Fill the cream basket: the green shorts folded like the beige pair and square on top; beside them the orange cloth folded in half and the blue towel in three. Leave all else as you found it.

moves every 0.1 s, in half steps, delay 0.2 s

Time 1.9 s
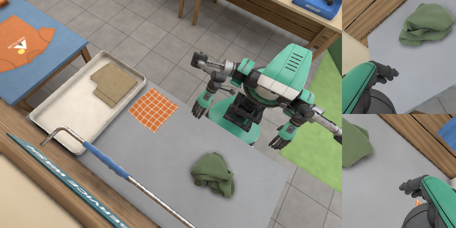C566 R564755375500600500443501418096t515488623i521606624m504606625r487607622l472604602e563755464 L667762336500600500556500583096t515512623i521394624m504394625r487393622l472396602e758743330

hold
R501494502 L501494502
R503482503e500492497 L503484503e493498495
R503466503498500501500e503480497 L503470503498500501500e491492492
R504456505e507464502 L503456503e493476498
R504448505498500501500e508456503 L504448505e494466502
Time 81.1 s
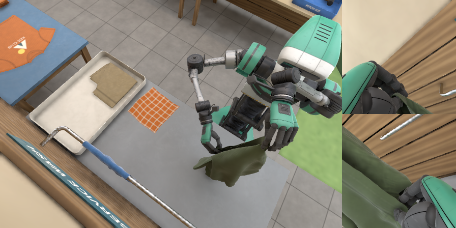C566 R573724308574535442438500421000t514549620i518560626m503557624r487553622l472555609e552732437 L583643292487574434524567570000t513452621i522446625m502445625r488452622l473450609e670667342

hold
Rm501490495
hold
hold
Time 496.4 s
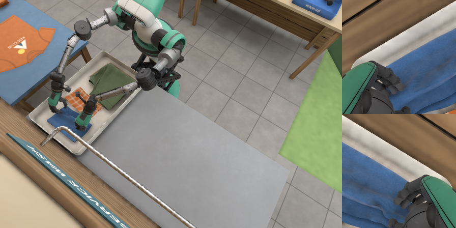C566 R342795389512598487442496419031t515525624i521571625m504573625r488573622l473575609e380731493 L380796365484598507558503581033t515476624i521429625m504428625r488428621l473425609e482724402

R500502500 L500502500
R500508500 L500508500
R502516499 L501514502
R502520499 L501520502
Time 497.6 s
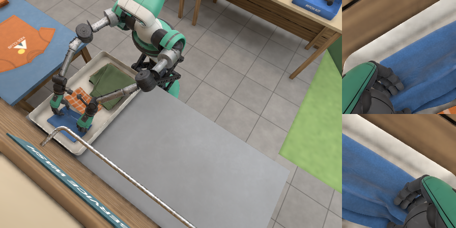C566 R342802389512598487442496419030t515525624i521570625m504571625r488569622l472571609e381735491 L380802365484598507558504581028t516473624i521430625m504430625r488432621l472430609e480729403

R499500496t503531488i499483495m500492497r500496500l500496500 L496498495t503473487i500515495m500510497r500503500l500503500
R498500494t504534485i499481494m500490497r500497500l500497500 L496498495t501485493i500510497m500508498r500504500l500504500
R496500495t503522489i500486495m500491498r500496500l500496500 Lt501489495r500505500l500505500
R497500497i500486495m500494499r500496500l500496500 L499500496t501490496i499511497m500504500r499505500l500505500
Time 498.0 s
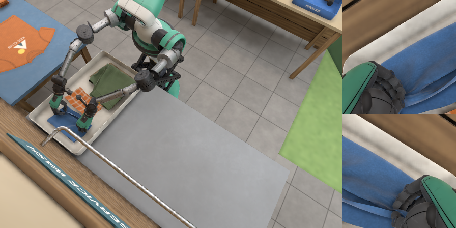C566 R342802388512598487442496419001t517546618i520559623m504564623r488565621l472567609e382736490 L379802364484598507558503581000t518449616i521441622m504440622r488435621l472433609e480729403

R499500496t502516492i499484495m500494499r500496500l500495500 L498500494m500504501r499505500l500505500
R499500496t502517491i499483494m501494498r500496500 L496500495i499512496
R496500495t502519490i499482493m501493498r500497500l500496500 L497500497t501490495m500504499r500503500l500503500
R496500495i500481493r500497500 L499500496t501487494i499514496m500504499r500502500l500503500
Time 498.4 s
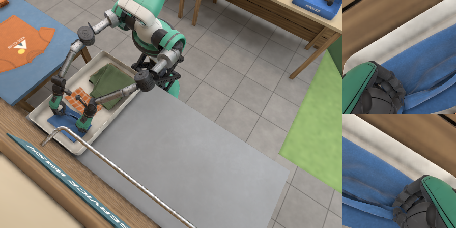C566 R341802387512598487442496419000t517548618i520560624m504559623r488559621l472561609e384738488 L378802363484598507558504581000t517449617i521442623m504444623r487442621l472440609e479730404

R498500494t503520489m500492498 L496500495t501486493i499514495m500504499r500502500
Rt503521488i499480492r500498500l500498500 L496500495t502483491i500516494m501505498r500502500l500502500
R497500497t502522488i497480492m500491497r500498500 L497500497t503480488i500519492m501507497r500502500l500502500
R497500497i497479491l500498500 L497500497r500502500
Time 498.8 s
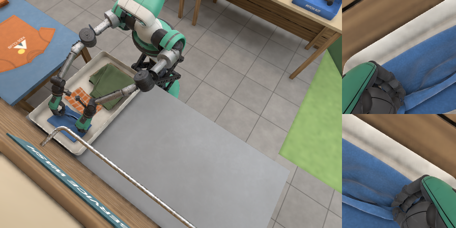C566 R340802386512598487442496419000t518549619i523559625m504558624r488556621l472559609e386739486 L378802363484598507558504581000t516448618i520442624m504446623r487444621l472442609e478731404

Rt503523487r500499500 Lt503482489l500502500
Ri498477491m501491496r500499500l501498500 Li497519492r500501500
Rr500499500 Lt503482489m500505499r500501500
Rt503524486i499477490m500490496r500499500 Lt503482489
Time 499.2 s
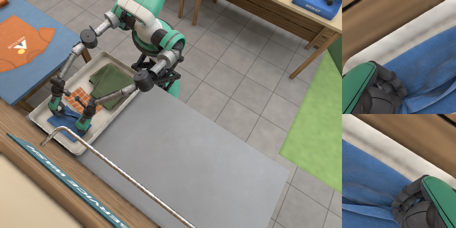C566 R340802385512598487442496419000t517549619i521560625m504558624r488554621l472556609e387740485 L377802362484598507558504581000t516445617i525444624m505449622r487447621l472445609e478732405

Ri501476490r500499500l500499500 Lt503487492i495510496m500506498r500502500l501502500
Rr500499500 Lt499520511i497491505m500497503l501503500
Lt499518511i497495504m500500503r500505500l500505500
R500500500t503525485m501490495r500499500l500499500 Lt500516509i498499502m500501502
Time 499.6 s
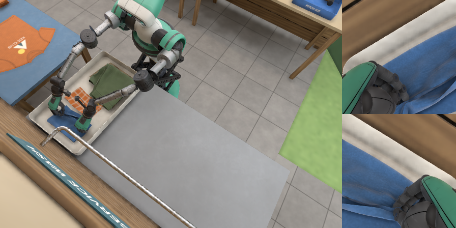C566 R340802386512598487442496419000t516549620i520560626m503557625r488553621l473555609e387740485 L377802362484598507558504581000t516439614i523452622m504450623r487448621l472446610e478732405

Rt503525485 Lt500513507i498503500m500504501
Rr500499500 Lt501512506i499505499
Ri497476489 Lt501509505i498505499m501502499
Lt503496497i497513495m501507496
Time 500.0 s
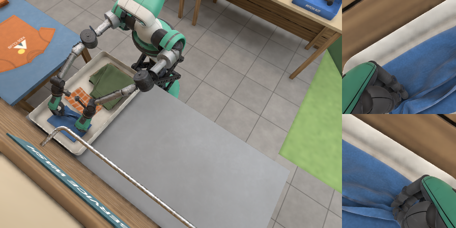C566 R340802386512598487442496419000t517549620i523559626m504556624r488552621l473554609e387740485 L377802362484598507558504581000t514441619i522447626m503451626r487453621l472451609e478732405

Lt505481488i496524489m502512493
Lt506475484i496528487m502514493
Lm503512493
Lm503511494
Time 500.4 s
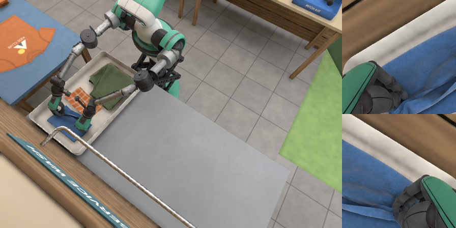C566 R340802385512598487442496419000t516550620i520559626m503556624r488552621l473554609e387740485 L377802362484598507558504581000t512440619i522450626m502453625r487453621l472451609e478732405

Li496523488
Li496524488
Li496523488
Lt507477485
hold
hold
Lt507477485
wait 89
R500498500 L500494500
R500496500 L499486498
R499492498 L499478498
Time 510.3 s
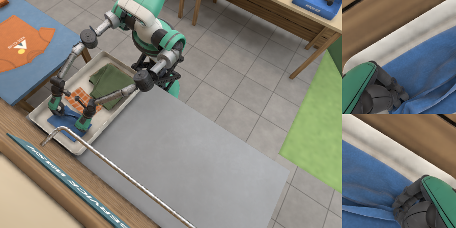C566 R340802386512598487442496419000t516550620i520559626m503556624r488552621l473554609e387740485 L377802362484598507558504581000t513439619i522451625m503453625r487453621l472451609e478732405

R499490498m501490496 L499476498
R499488498 L499478498
R499486498 L499482498i496522489
R499486498l500499500 L500486500t505488493i497516492m501506496r500498501l500498500
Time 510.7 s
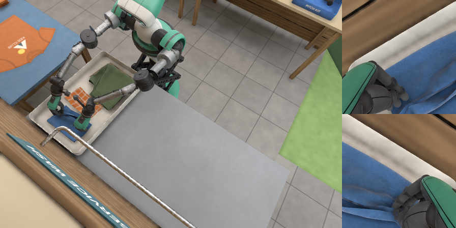C566 R340800385512598487442496419000t516549620i520559626m503556625r488552621l473554609e388739484 L377798361484598507558504581000t513439619i522451625m503453625r487453621l472451609e478730404

R500486497r500499500 L501492502t502503502i499508496m501502498r500498500
R502488499m501490495 L504496505t501521507i500495499m501492500r500492500l500494500
R500490500 L504496505t500518506i500498498m501496500r500498500l500498500
R498492501 L505496506t500521507i500495499m500492501r500494500l500495500
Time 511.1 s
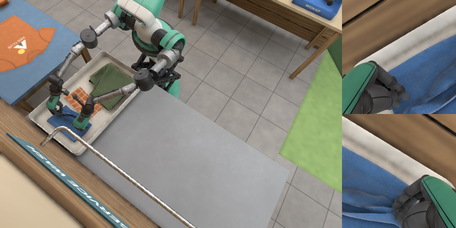C566 R339798385512598487442496419000t516549620i520559626m503556625r488551621l472553609e388739484 L377796362484598507558504581000t513440620i523450625m503453625r487451621l472449609e478729404

R499494498 L507496508t498521507i501496500m500494501r500498500
L505498509t498525507i502491501m499490501r500492500l500493500
L505498509t498521506i502497501m499496501r500501500l501500500
L506498510t497525506i501492502m499491502r500496500l500496500
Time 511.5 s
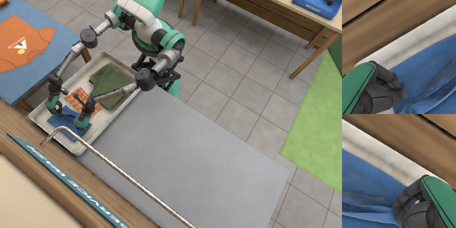C566 R339796384512598487442496419000t516549620i520559626m503556625r488551621l473553609e389738483 L378795363484598507558504582000t514440619i523448622m503449623r487444621l472442609e480727403

L508496509i502493503m499493503r500499500l500499500
R501498502 L508496509t497527506i502488502m499489502r500493500l500493500
R501498502 L508498509t497520505i502493502m500496501r501500500l500499500
L506498510t500511501i500494500m501494500r500496500l500495500
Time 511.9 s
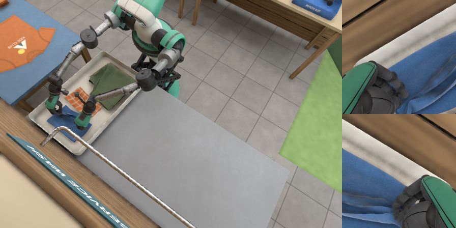C566 R339797385512598487442496419000t516549620i520559626m503556625r488551621l473553609e389738483 L379795365484598507558504582000t513454622i525444624m502443625r487441622l472440609e482726402

L505498509t501504500i499498500m501498500r500499500l500498500
L505498506t502508500i499493500m501493500r500493500l500493500
L504498505t501502500i498498501m501498500r500497500l500498500
L503498503t501506500i498494501m500493500r500493500l500494500
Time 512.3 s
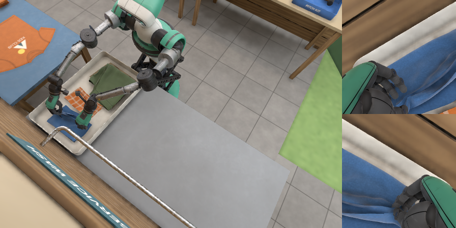C566 R339796385512598487442496419000t516549620i520559626m503556625r488551621l473553609e388738484 L381795366484598507558504581018t512470625i525437624m503437625r487437622l472435610e483724401

L501498504t501510500i498490500m500490500r500490500l500490500
Lt501515500i498485500m500485500r500488500l500485500
Lt501513500i499488500m500488500r500487500l501490500
Lr500492500l500493499
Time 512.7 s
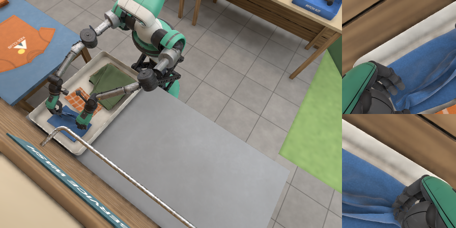C566 R339796385512598487442496419000t516549620i520559626m503556625r488551621l473553609e388738484 L381795367484598507558503582043t514482625i522424625m504424625r487425622l472422610e484724401

Lt501503500i499498500
hold
Ll500499500
Lt500499500r500502500l500502500
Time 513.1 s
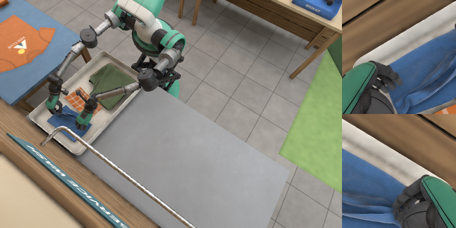C566 R339796385512598487442496419000t516549620i520559626m503556625r488551621l473553609e388738484 L381795367484598507558503582058t515490625i521417625m504417625r487417622l472414609e484724401

L500502500498502501500t501494499i500503500m501501500
L502506499497502503500t500498500i500502500m500502500r500502500l500503500e500494500
L503508497494500502500t500496500i500503500m500502500r500502500
L502510499493500504500t501487499i500507500m500505500r500504500l500503500
L503510500493500504500t500498500i500503500r500503500
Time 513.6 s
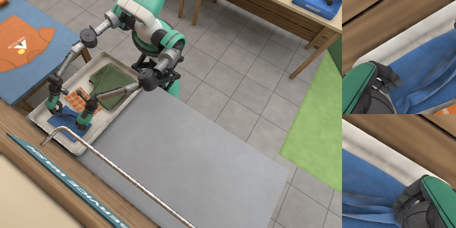C566 R339797385512598487442496419000t516549620i520559626m503556625r488551621l473553609e388738484 L381796367483598506558505581053t515486624i521419625m504418625r487419622l472417609e484723401

L503512500494500502500t500495500i500504500r500502500l500502500
L502512499496500501500t499504500i500499500
L500514500i501500500m500501500r500501500l500501500
L500512500498500501500i500499500e503514497
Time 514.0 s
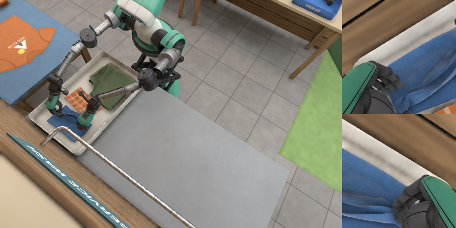C566 R339796385512598487442496419000t516549620i520559626m503556625r488551621l473553609e388738484 L382798366481598501558510580041t515480624i521424625m504423625r487422622l472420609e484723401

L500512500t500501500m500499500r500501500l500501500
L502512499498500501500i500501500m500501500r500501500
L500510500i500501500m500500501r500501500l500501500
L501510502t500495500i500502500m500501500r500501500
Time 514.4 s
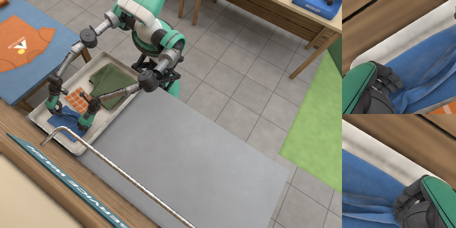C566 R339796385512598487442496419000t516549620i520559626m503556625r488551621l473553609e388738484 L382801366480598500558511580044t515483624i521424625m504423625r487423622l472421609e484725401

Lt500499500i500501500m500501500
L500502500
hold
hold
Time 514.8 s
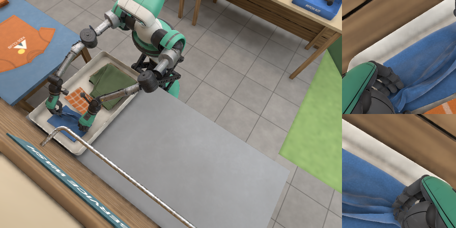C566 R339796385512598487442496419000t516549620i520559626m503556625r488551621l473553609e388738484 L382803366480598500558512580041t515481624i521425625m504424625r487424622l472422609e484727401

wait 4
L501498502
hold
L500498500
L500498500
Lt500498500i500501500m500502500r500502500l501502500
L500498500t500496500i500503500
L500498497500498500500t500499500i500502500m500502500r500502500l500503500
L499498496t500497500i500502500r500502500
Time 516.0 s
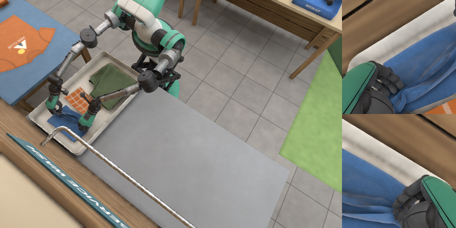C566 R339796385512598487442496419000t516549620i520559626m503556625r488551621l473553609e388738484 L382802366480598500558512580040t515481624i521426625m504426625r487425622l472423609e484727401

L499498496497498500500t501490498i500505499m500503499r500503500l500503500
Lt500499500i500501500m500501500
L500498497497500503500t500494499i500504499m500503499r500503500l500503500
L500500497497500503500t499502501i500501500m500501500
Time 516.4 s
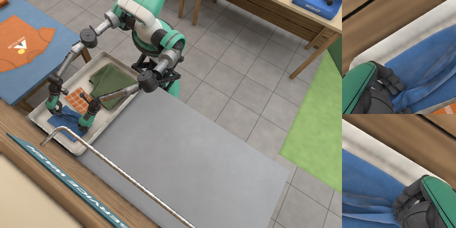C566 R339796385512598487442496419000t516549620i520559626m503556625r488551621l473553609e388738484 L381802365480598499557513581029t516474623i521431625m504428625r488429622l472426609e484727401

L500502497497500503500t500498500r500503500l500503500
L499502498497500503500t501488497i500506499m500503499
L499500498497500503500t500498501i500503501m500504501r500503500l500503500
L499498498494500502500i500501501
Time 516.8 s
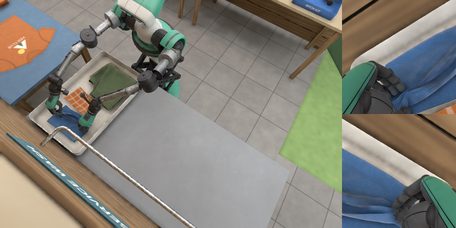C566 R339796385512598487442496419000t516549620i520559626m503556625r488551621l473553609e388738484 L381802365479598497557515581027t515473624i521432625m504430625r488431622l472429609e484727401

L500498500494500502500t499503502i500501501m500503501r500503500l500503500
L500500500495500504500t501493498i500505499m500502499r500506500l500506500
L502500499494500505500t502483495i500509497m500504498r500506500l500506500
Lt502481494i499510497m500505498r500505500l500505500
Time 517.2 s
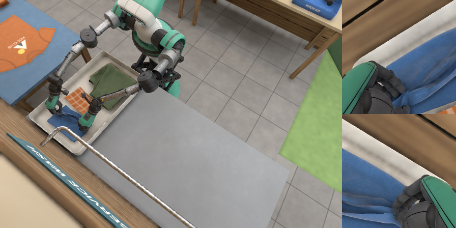C566 R339796385512598487442496419000t516549620i520559626m503556625r488551621l473553609e388738484 L381802364476597493557519580019t515469624i521437625m504434625r488436622l472434609e484727401

L500498500497500503500t501486495
Lt500493498i500505499m500503500
L500500500t500496499i500505499r500502500l500502500
Lt500499500i500504499
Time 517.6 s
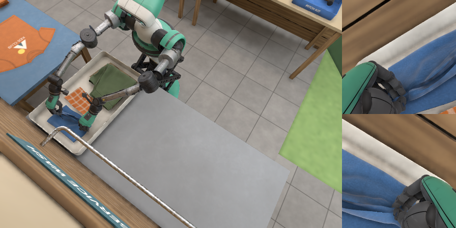C566 R339796385512598487442496419000t516549620i520559626m503556625r488551621l473553609e388738484 L381802364474596491557523579001t516456621i521442624m504439624r488441622l472439609e485727400

Lt500501501i500503500r500502500l500502500
Lt500503502i500502500m500500501r500502500l500502500
Lt499504501i500501500
Lt499503501r500502500l501502500
Lt500503501
Lt500502501
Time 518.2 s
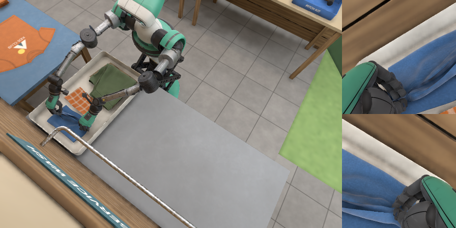C566 R339796385512598487442496419000t516549620i520559626m503556625r488551621l473553609e388738484 L381802364474596491557523579004t515461623i521443625m504440625r488445622l472443609e485727400

hold
Lt500502500i500499500r500499500l500499500
Lt500501501i500500501m500503501r500497500l500497500
L500500500t500497499i500501500m500501500r500500499l499500500
Lt501489497i500504499m500502499r500502500
Lt501485495i500507497m500503498r500503500l500503500
L501500502i500506498
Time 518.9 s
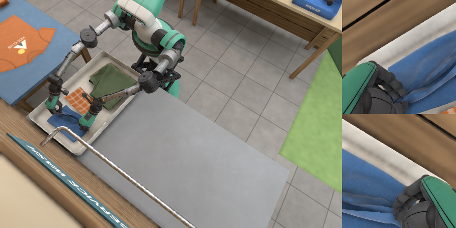C566 R339796385512598487442496419000t516549620i520559626m503556625r488551621l473553609e388738484 L381803364474596491557523579006t515463624i521443625m504441626r488444622l472442609e485727400

Lt501488496i499507498m500503499
Lt501488495
L500500500i499508497m500504499
Lt501487495r500501500l500501500
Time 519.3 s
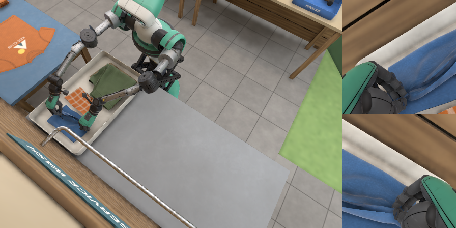C566 R339796385512598487442496419000t516549620i520559626m503556625r488551621l473553609e388738484 L381803364474596491557523579000t516458623i521443625m504442625r488446622l472444609e485728400

hold
hold
Li500509497
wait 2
L500498500
L499494498
L499490496
L497486497
L497484497
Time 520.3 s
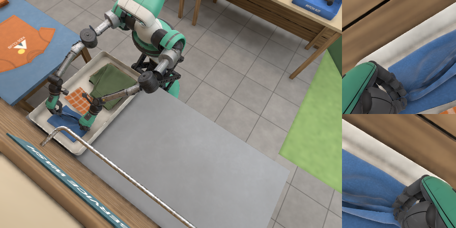C566 R339796385512598487442496419000t516549620i520559626m503556625r488551621l473553609e388738484 L381802364474596491557523579000t516458623i521443625m504442625r488447621l472445609e485727400

L497482497
L499482496
L499484496
L497488497
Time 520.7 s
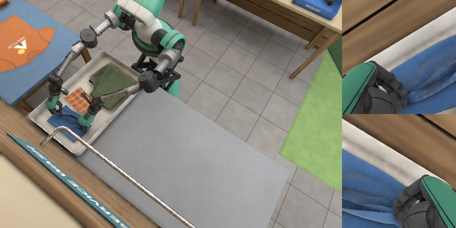C566 R339796385512598487442496419000t516549620i520559626m503556625r488551621l473553609e388738484 L380799363474596491557523579000t516458623i521443625m504443625r488447621l472445609e485726400

L499492498
hold
L500498500
hold
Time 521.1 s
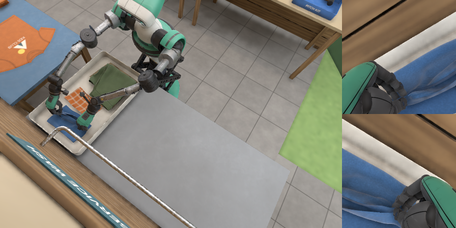C566 R339796385512598487442496419000t516549620i520559626m503556625r488551621l473553609e388738484 L379797362474596491557523579000t516458623i521443625m504443625r488447621l472445609e485725400

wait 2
R499494498498500501500 L499494498
R499490498495500504500 L499490496497500500500
R497482497492500507500 L496482493496500501500
R496476498491500508500 L492476491495500504500
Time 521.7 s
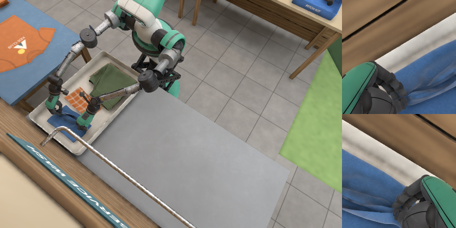C566 R339796384511598485442494419000t516549620i520559626m503556625r488551621l473553609e387737485 L379796362474596490557523579000t516458623i521443625m504443625r488447621l472445609e485725400

R496472495487500509500 L489470488494500505500
R495468494485500510500 L490470485494502505500
R495470494485500510500 L490470485493502504500
R493472492485500510500 L490472485494500505500
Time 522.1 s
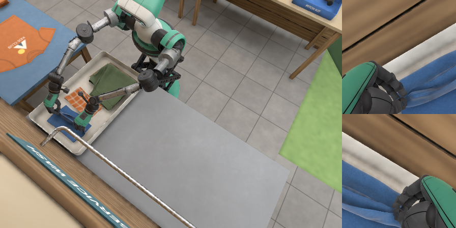C566 R338791383505597478442485420000t516549620i520559626m503556625r488551621l473553609e383733489 L377791360472595487556527578000t516458623i521443625m504443625r488447621l472445609e485724400

R495474491487500509500 L488474486494500505500
R492476491487502509500e498478504 L490476485494500505500
R491474489487500509500 L488476484493500504500
R492474488487500509500 L488476484493500504500
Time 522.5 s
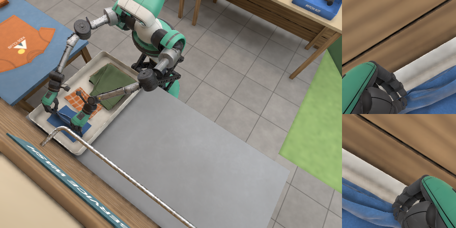C566 R337785381498595469444473422000t515549620i520559626m503556625r488551621l473553609e380729493 L375786356468593483556533576000t516458623i521443625m504443625r488447621l472445609e484724401

R489476488487502509500e498496501 L488478484494502505500t501487495
R489478488485502510500e497500503 L487478482494502505500
R489482488487500509500 L487480482495500504500
R491482487488500508500 L488482486495500504500r500501500l500501500
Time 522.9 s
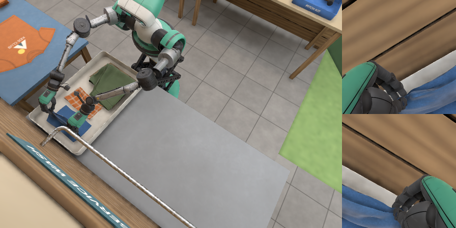C566 R334780378491591460445462426000t515549620i520559626m503556625r488551621l473553609e380726493 L372781353465591479555538574000t516457623i521443625m504443625r488447621l472445609e483724402

R491486487490500506500 L488486486495500504500m501504499
R491486487491500508500 L488486484494500502500
R489486488491500508500 L488486484494500502500
R489486488490500506500 L488488484495500504500m500504498
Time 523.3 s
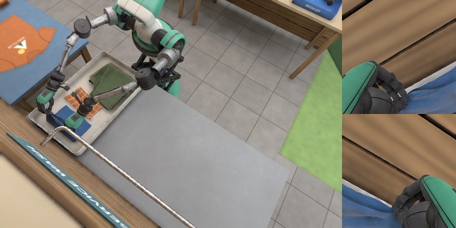C566 R332776375487587453448453429000t515549620i520559626m503556625r488551621l473553609e380727492 L369777349463590476554542573000t516457623i521443625m504443625r488448622l472446609e481724403

R489488488490500506500 L490490485495500504500t501486495
R491490487490500506500 L490490485
R491490487492500507500 L491490487497500503500
R494492490494500505500 L492492488497500503500i499510496
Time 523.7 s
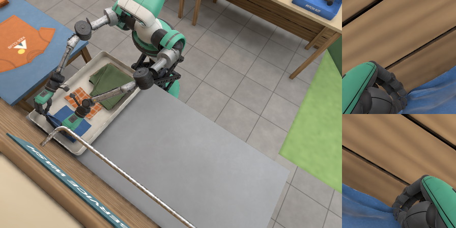C566 R330774372482583447450446432000t515549620i520559626m503556625r488551621l473553609e381730491 L367775346461588473553545572000t516457623i521443625m504443625r488448621l472446609e478726405

R496492493 L493496492
R495496497496500501500 L496496495498500501500
hold
hold
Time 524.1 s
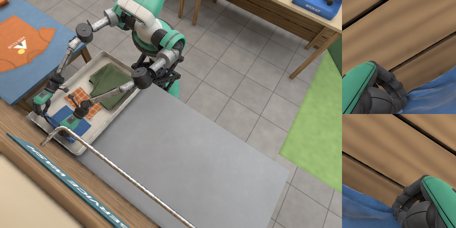C566 R328772370480580444452442434000t515549620i520559626m503556625r488551621l473553609e382733489 L365774343460587472553547571000t516457623i521443625m504443625r488448621l472446609e475728407

R500498500
hold
hold
hold
